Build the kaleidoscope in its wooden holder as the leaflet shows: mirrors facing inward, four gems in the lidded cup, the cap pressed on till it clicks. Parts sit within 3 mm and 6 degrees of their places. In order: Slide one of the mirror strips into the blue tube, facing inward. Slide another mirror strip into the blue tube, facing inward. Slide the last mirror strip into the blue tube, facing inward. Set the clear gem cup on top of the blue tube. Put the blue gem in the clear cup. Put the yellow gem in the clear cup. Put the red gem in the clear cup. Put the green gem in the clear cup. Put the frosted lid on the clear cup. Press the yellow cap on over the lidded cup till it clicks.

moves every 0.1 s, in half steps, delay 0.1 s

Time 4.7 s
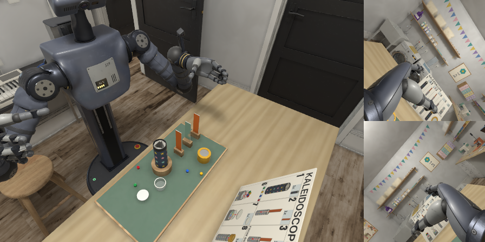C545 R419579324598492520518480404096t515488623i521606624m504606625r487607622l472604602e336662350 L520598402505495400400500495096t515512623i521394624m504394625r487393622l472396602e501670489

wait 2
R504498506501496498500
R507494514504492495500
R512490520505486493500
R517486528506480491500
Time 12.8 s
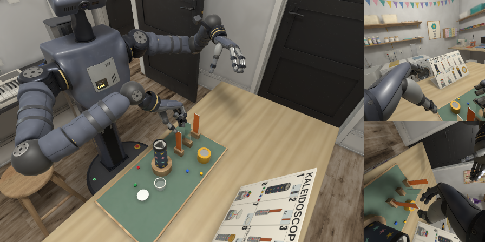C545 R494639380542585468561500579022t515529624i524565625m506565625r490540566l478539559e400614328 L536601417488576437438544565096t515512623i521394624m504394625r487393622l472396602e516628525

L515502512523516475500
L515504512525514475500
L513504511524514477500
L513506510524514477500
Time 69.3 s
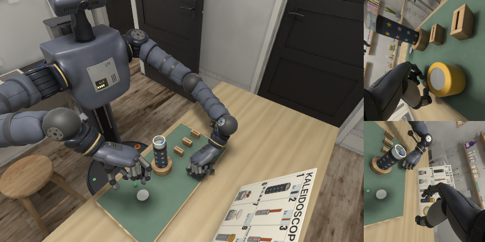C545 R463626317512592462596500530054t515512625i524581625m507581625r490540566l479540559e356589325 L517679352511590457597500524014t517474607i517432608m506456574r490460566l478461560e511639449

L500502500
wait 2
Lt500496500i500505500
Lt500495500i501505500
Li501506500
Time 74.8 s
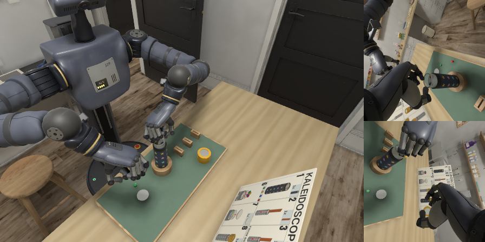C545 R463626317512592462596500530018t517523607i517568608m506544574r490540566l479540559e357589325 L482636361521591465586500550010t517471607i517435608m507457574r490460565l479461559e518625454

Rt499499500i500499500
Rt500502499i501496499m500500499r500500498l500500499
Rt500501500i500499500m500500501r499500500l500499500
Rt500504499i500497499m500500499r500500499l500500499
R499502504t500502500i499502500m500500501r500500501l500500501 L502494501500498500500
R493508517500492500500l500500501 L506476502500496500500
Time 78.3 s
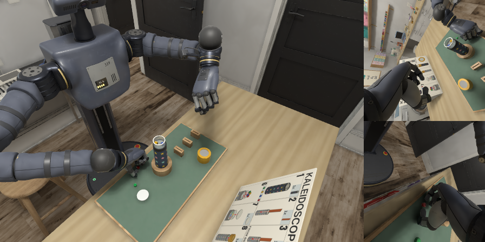C545 R457680361535593493521500598014t517527606i517568607m506544574r490540566l479539560e365613322 L520613373536591478552500585009t517471607i517435608m507457574r490460566l478461559e524610469

Rt501504500i501496500
Rt501505500
Ri501495500
Ri500495500
hold
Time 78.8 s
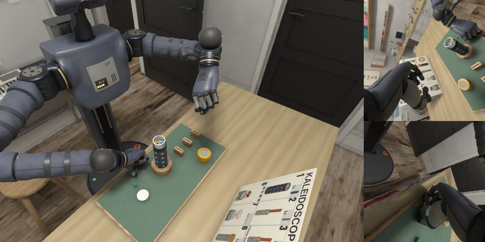C545 R457680361535593492521500598008t518531606i518564607m506544574r490540566l479539560e365613322 L520613373536591478552500585009t517471607i517435608m507457574r490460566l478461559e524610469

Rt500501500i500495500
Rt500502500i501495500
Rt500503500
hold
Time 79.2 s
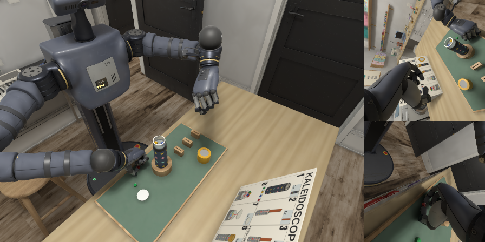C545 R457679361535593492521500598004t518532606i518558608m506544574r490540566l479539560e365613322 L520613373536591478552500585009t517471607i517435608m507457574r490460566l478461559e524610469

Rt500501499i500499499m500500499r500500499l500500499
R500496500m500500497r500500497l500500497
R497476501500502500500t500502499i500497499
R495450502500506500500m500500497r500500497
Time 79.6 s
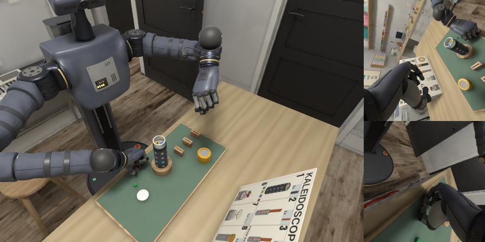C545 R457679361535593492521500598003t518533606i519558608m506544573r490540565l478539559e365612322 L520613373536591478552500585009t517471607i517435608m507457574r490460566l478461559e524610469

R490424503501512498500m500500497r500501498l501501498e473462502 Le502500501
R488406504499516497500
R493400506498518499500
R503398503500520500500m500500499r500501498l500500499
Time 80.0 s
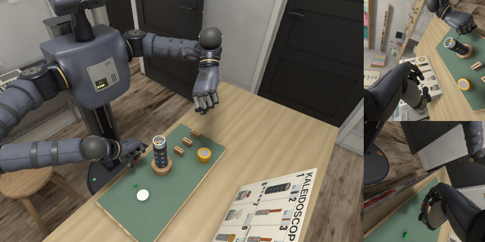C545 R455664361535593489529500596002t518533606i518557608m506544570r490541562l479540556e359605322 L520613373536591478552500585009t517471607i517435608m507457574r490460566l478461559e524610469

R517400500500520500500e502454505
R533404498500520500500e517448505
R555418496500520500500
R574436493501520498500
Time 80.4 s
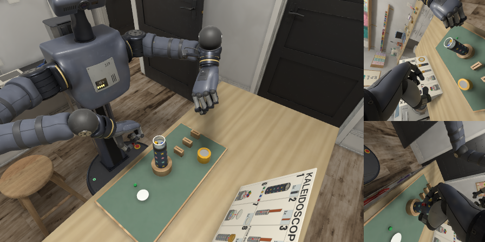C545 R458641361534593484543500590002t518534606i518557608m506544569r490541560l479540555e359595324 L520613373536591478552500585009t517471607i517435608m507457574r490460566l478461559e524611468

R585466491499518497500
R584494490498516499500
R561514492498512499500e550486505
R534524496499510497500
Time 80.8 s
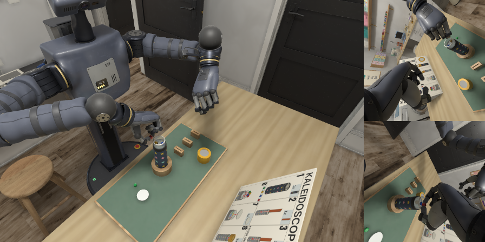C545 R476633360531593479555500583002t518534606i518557608m506544569r490541560l479540555e374589324 L520613373536591478552500585009t517471607i517435608m507457574r490460566l478461559e524611468

R513518499
hold
hold
R500500500
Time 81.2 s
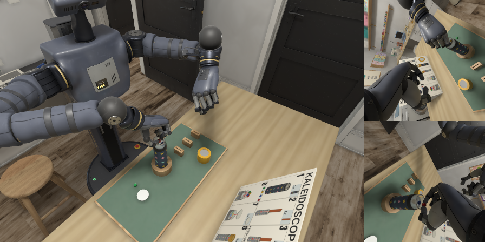C545 R480636359531592477559500581002t518534606i518557608m506544569r490541560l479540555e378588325 L520613373536591478552500585009t517471607i517435608m507457574r490460566l478461559e524611468

Rt500501499i500498499
Rt500501500i500499500
Rt500499500i500501500
Rt500497500i500502500
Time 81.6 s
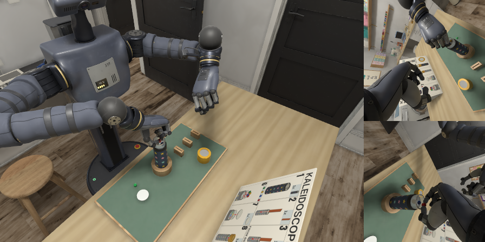C545 R481636359531592477559500581002t518533607i518558609m506544569r490541560l479540555e378588325 L520613373536591478552500585009t517471607i517435608m507457574r490460566l478461559e524611468

Rt500496501i500503499
Rt500495500i499504499
Rt500495500i499509500m500500503r500500502l500500502
Ri499507500m500500504r500498503
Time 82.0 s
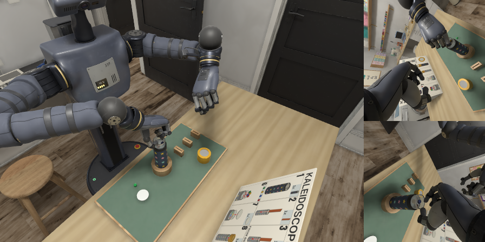C545 R481636359531592477559500581009t518529607i518561608m506544569r490541560l479540555e378588325 L520613373536591478552500585009t517471607i517435608m507457574r490460566l478461559e524611468

Rm500500504r500499505l500500503
Rm500500503r500499503
Rl500500502
R500498500r500500501
R500494500
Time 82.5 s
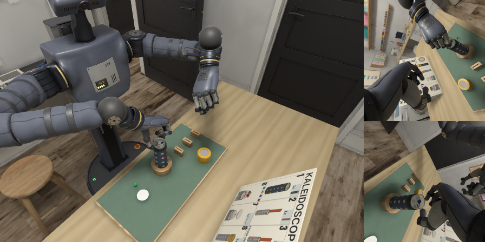C545 R481636359531592477559500581014t518526607i517567608m506543574r491540565l478540558e378588325 L520613373536591478552500585009t517471607i517435608m507457574r490460566l478461559e524611468

R498476499l501499501
R491456494
R473446481
R452454464
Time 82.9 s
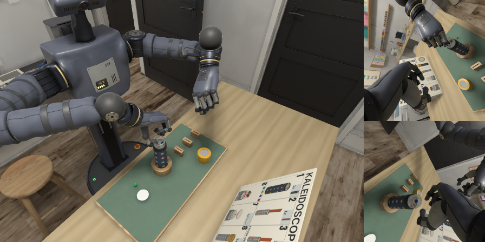C545 R480631358531592477559500581014t518526607i517568608m506544574r491540566l479539559e377587325 L520613373536591478552500585009t517471607i517435608m507457574r490460566l478461559e524611468

R437490453500504500500e432510497
R433532452502508501500e428522497
R443562458502514501500
R456578465501522503500
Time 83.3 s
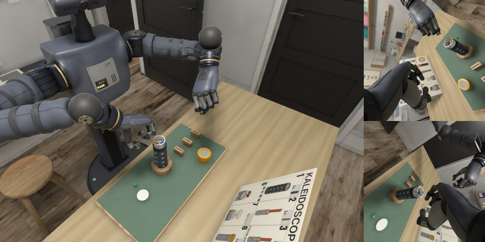C545 R467629349531592476561500579015t518526607i517568608m506544574r491540566l479539560e363589324 L520613373536591478552500585009t517471607i517435608m507457574r490460566l478461559e524611468

R467588474499524502500
R475592481499524502500
R479596487500524500500e480524501
R485596490500524500500e494520500
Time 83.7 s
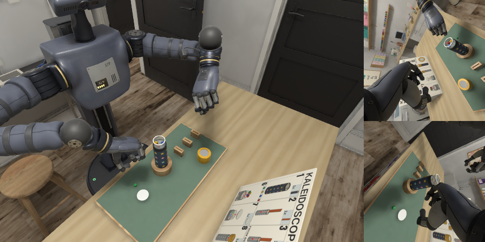C545 R459648342525593472574500567015t518526607i517568608m506544574r491540566l479539560e353597324 L520613373536591478552500585009t517471607i517435608m507457574r490460566l478461559e524611469

R491592494502524501500e501522496
R496582499502520501500e509524495
R498562499500514500500e510520496
R500540500498510499500
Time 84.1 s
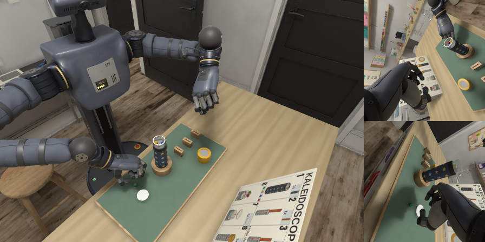C545 R457668341520593469585500553015t518526607i517568608m506544574r491540566l479539560e353602324 L520613373536591478552500585009t517471607i517435608m507457574r490460566l478461559e524611468

R500522500
R500508500500502500500
hold
hold
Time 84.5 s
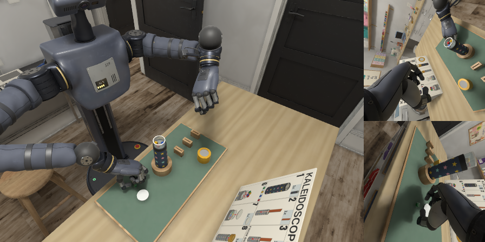C545 R457674341518593468587500549015t518526607i517568608m506544574r491540566l479539560e355604323 L520613373536591478552500585009t517471607i517435608m507457574r490460566l478461559e524611468

R497514501
R497526501
R499528502
R500520500
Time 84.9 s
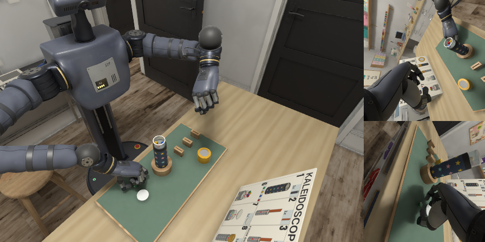C545 R456677341518593468587500549015t518526607i517568608m506544574r491540566l479539560e355606323 L520613374536591478552500585009t517471607i517435608m507457574r490460566l478461559e524611468

R500512500
hold
hold
hold
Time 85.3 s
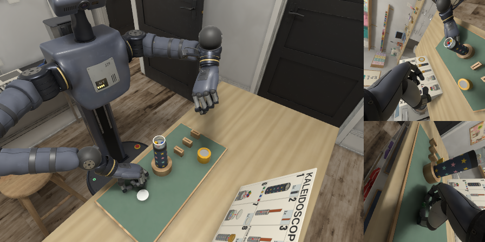C545 R457680341518593468587500549014t517526606i517567607m506544574r491540566l479539560e356607323 L520613374536591478552500585009t517471607i517435608m507457574r490460566l478461559e524611468

Rt500504500i500496501
Rt500505500
Ri501495500
Rt500503500i501495500
Ri501495500
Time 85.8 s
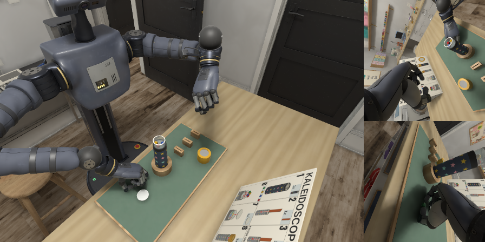C545 R457679341519593468587499549008t518530607i518564608m506544574r491540566l479539560e356607323 L520613374536591478552500585009t517471607i517435608m507457574r490460566l478461559e524611468

Rt500502500i500495500
Rt500502500i500495500
R498502499t500503500i500495500
Rt500503500i500495501
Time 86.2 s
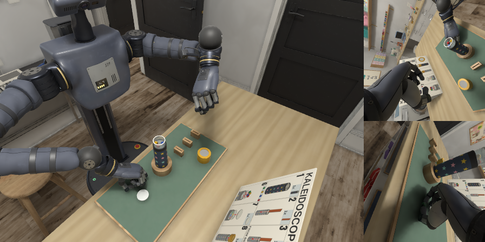C545 R457680341519593468587499549003t517533607i518559608m506544574r491540566l479539560e356607323 L520613374536591478552500585009t517471607i517435608m507457574r490460566l478461559e524611468

Rt500499499i500499499
R498500499t500500498i500499498m500500498r499501498l500500498
R499480497i500499498m500500497r500500497
R500450500t500503499i500498500m500500497l500500497
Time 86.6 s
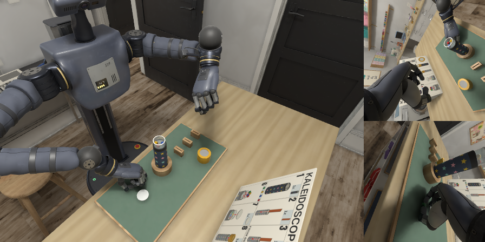C545 R456679341518593468587500549003t517533606i518558607m507544573r490540565l479539559e356607323 L520613373536591478552500585009t517471607i517435608m507457574r490460566l478461559e524611468

R501424503m500500497r500500497
R503408503m500500497l500501498e489460506
R506400507t501502500i501497499
R509400510r500501499l500501499
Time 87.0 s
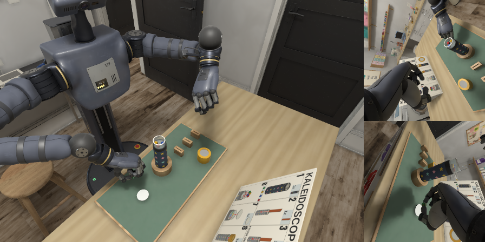C545 R457661341518593468587500549002t517534606i518558608m507544569r490540562l479540556e353601324 L520613374536591478552500585009t517471607i517435608m507457574r490460566l478461559e524611468

R515400512497500501500
R521402517
R528408526e533452504
R537416536e543444506
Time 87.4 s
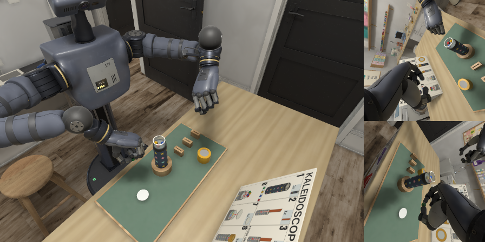C545 R461639345518593467587500549002t518533607i519557608m507544568r490541561l479540555e355593325 L520613373536591478552500585009t517471607i517435608m507457574r490460566l478461559e524611468

R552438549
R563466557
R563502557499500497500
R555530550
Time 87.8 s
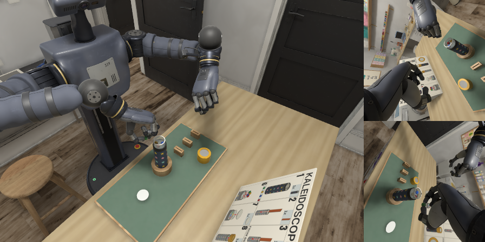C545 R472628356518593467587501549002t518533607i519557608m507544568r490541561l479540555e369582326 L520613374536591478552500585009t517471607i517435608m507457574r490460566l478461559e524611468

R535540536
R519536518e529500503
R506520507e512498503
Re502500501
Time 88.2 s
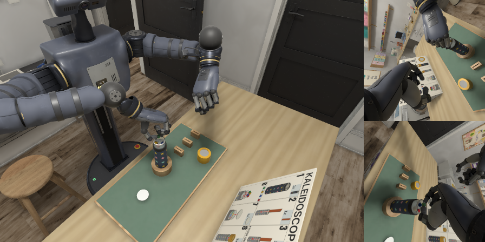C545 R479636363519592466587500549002t518533607i519557608m507544568r490541561l479540555e380581328 L520613373536591478552500585009t517471607i517435608m507457574r490460566l478461559e524611468

hold
R500500500
Ri500498499
Rt500501500i500499500
Rt500499500i500501500
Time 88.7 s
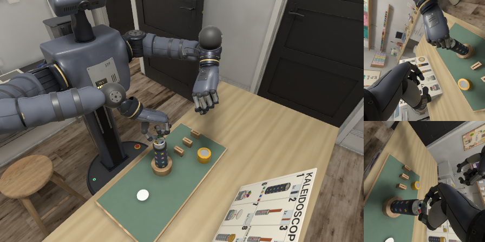C545 R479636363519592466587500549002t518533607i519557608m507544568r490541561l479540555e381581328 L520613373536591478552500585009t517471607i517435608m507457574r490460566l478461559e524611468

Rt500497500i500502500
Rt500496501i500504499
Rt500495500i500505499
Rt499490500i498513500m500500503r500500502l500500502
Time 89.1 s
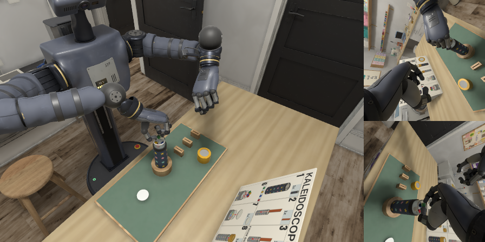C545 R479636363519592466587500549006t518531607i519559608m507544568r490541561l479540555e381581328 L520613373536591478552500585009t517471607i517435608m507457574r490460566l478461559e524611468

Rt498486502i498517500m500500504r500499503
Rt497489500i497514500m500500505
Rr500500502l500500502
Rt500498499r500500502
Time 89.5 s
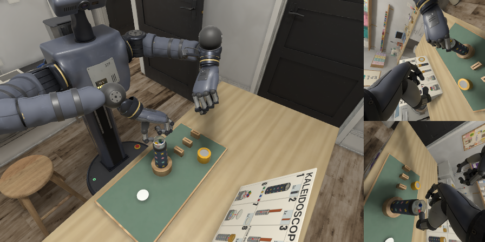C545 R479636363519592466587500549027t516517608i517576608m507543572r490540563l478540557e381581328 L520613373536591478552500585009t517471607i517435608m507457574r490460566l478461559e524611468

hold
Rr500500502l500499501
Rl501499501
R501496498
R506482491
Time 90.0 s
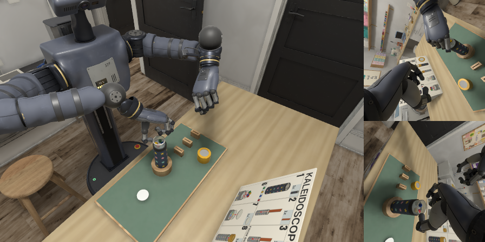C545 R479636363519592467587500549030t516516607i516578608m507544574r490540566l479539559e381581328 L520613373536591478552500585009t517471607i517435608m507457574r490460566l478461559e524611468

R514470482
R526482456500502500500
R534502432
R524526417
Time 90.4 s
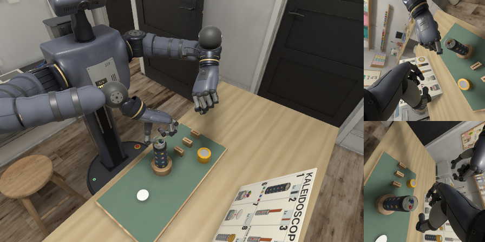C545 R484632356519592466588500548030t516516607i516578608m507544574r490540566l479539559e381581328 L520613374536591478552500585009t517471607i517435608m507457574r490460566l478461559e524611468

R507544417
R485556429e473532487
R465564443498502499500
R452568457
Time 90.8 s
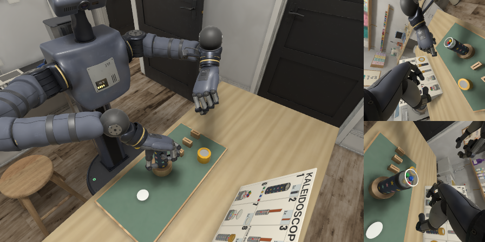C545 R484643339518592466588500548030t516516607i516578608m507544574r490540566l479539559e379589325 L520613373536591478552500585009t517471607i517435608m507457574r490460566l478461559e524611468

R446570468
R442572477
R443574486
R451574493500502500500e460526499
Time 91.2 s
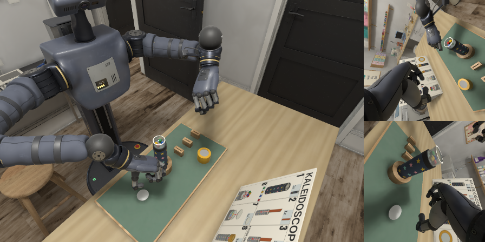C545 R472659332518592466588500547030t516516607i516578608m507544574r490540566l479539559e367597323 L520613373536591478552500585009t517471607i517435608m507457574r490460566l478461559e524611468

R462568498
R478554500
R491538501
R497520501
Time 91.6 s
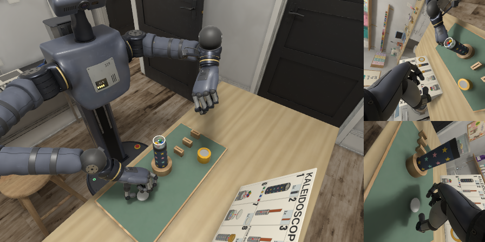C545 R465672331518592466589500547030t516516607i516578608m507544574r490540566l479539559e361603322 L520613373536591478552500585009t517471607i517435608m507457574r490460566l478461559e524611468

R499508502
R499502502
hold
hold
R500512500
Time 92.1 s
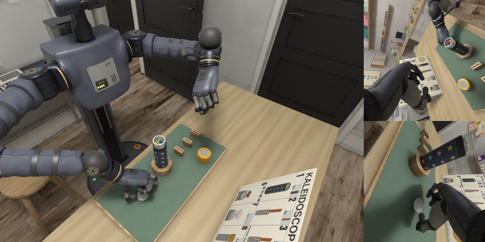C545 R465674331518592466589500547030t516516607i516578608m507544574r490540566l479539559e361604322 L520613373536591478552500585009t517471607i517435608m507457574r490460566l478461559e524611468

R499526502
R499526502
R500520500
R500512500
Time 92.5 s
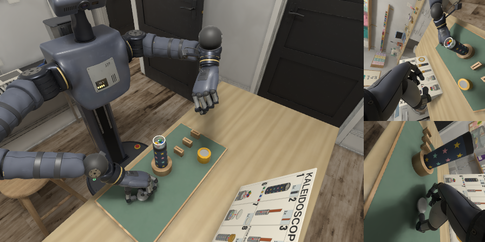C545 R465678332518592466588500547030t516516607i516578608m507544574r490540566l479539559e362606322 L520613373536591478552500585009t517471607i517435608m507457574r490460566l478461559e524611468

hold
hold
hold
Rt501504499i501495500
hold
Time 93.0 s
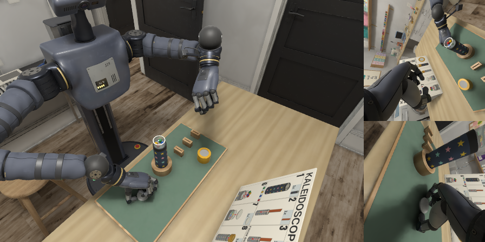C545 R465679332518592466588500547030t516516607i516578608m507544574r490540566l479539559e362607322 L520613373536591478552500585009t517471607i517435608m507457574r490460566l478461559e524611468

hold
R498502499t500504500i500495500
Rt500504500
Rt500499500i500499500
Rt500499500m500500499r500500498l500500499
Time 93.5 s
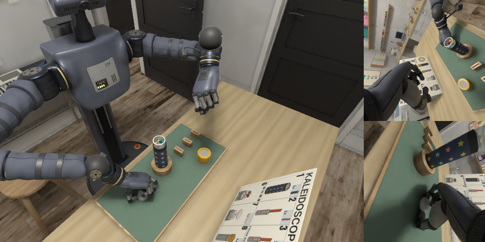C545 R465679332518592466588500547024t516520607i516574608m507544574r490540566l479539559e362607322 L520613374536591478552500585009t517471607i517435608m507457574r490460566l478461559e524611468

Rm500500498r500500497l500500498
R498488499t500501500i500498500m500500497
R498464499l500500498
R502436501r499500499e492466503
R502414505t500502499
